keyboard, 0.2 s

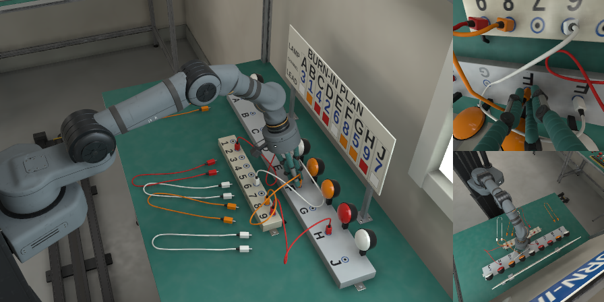R 193 1088 1042, 31 94 -13, -86 33 40, 17. Base. Camera 1945, -1 68 73, 100 2 0

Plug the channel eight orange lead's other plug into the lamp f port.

> x9
